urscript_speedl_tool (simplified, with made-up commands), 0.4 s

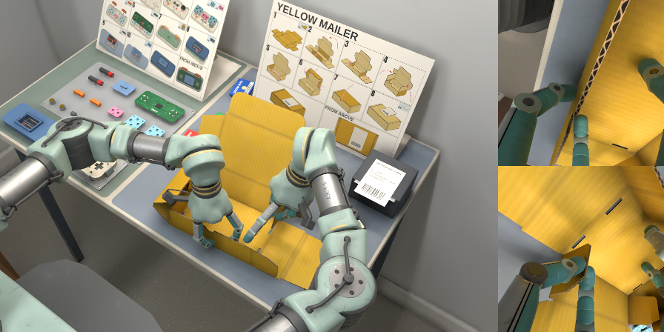R 63 950 631, -25 97 3, -94 -24 25, 59, tips 0 -3 144, 86 49 137, -4 10 144. L -76 987 595, 7 98 -17, -31 19 93, 62, tips 0 72 146, 12 -6 146, -28 -17 146. Base. Camera 1015, 0 78 63, 100 0 0

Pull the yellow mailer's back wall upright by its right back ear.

right: speedl(in_tool([0.050, 0.007, 0.051, 0.00, -0.08, -0.02]), a=5)
right: rq_move(144)
right: set_thumb([0.000, 0.000, 0.000])
right: set_index([0.000, 0.000, 0.000])
right: set_middle([0.000, 0.000, 0.000])
left: speedl(in_tool([-0.001, -0.001, 0.000, 0.00, 0.00, 0.00]), a=5)
left: rq_move(169)
left: set_thumb([0.000, 0.000, 0.000])
left: set_index([0.000, 0.000, 0.000])
left: set_middle([0.000, 0.000, 0.000])
set_base([0.000, 0.000, 0.000])
